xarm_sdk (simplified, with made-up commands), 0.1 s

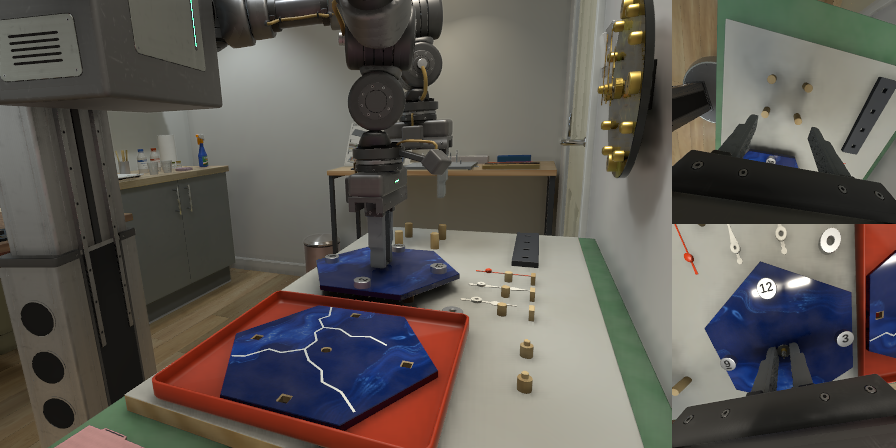R 461 -105 56, 0 0 -100, -29 -96 0, 17. L 521 87 119, 0 0 -100, 96 -29 0, 70. Base. Camera 489 -671 234, -15 96 -22, 99 15 -5
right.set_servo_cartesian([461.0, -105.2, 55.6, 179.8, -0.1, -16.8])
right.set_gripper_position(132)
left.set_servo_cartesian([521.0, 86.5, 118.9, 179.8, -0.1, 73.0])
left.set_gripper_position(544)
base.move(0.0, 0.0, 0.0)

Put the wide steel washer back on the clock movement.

right.set_servo_cartesian([460.9, -105.2, 52.9, 179.9, -0.1, -16.8])
right.set_gripper_position(0)
left.set_servo_cartesian([521.0, 86.6, 118.9, 179.8, -0.1, 73.0])
base.move(-0.1, 0.0, 0.0)
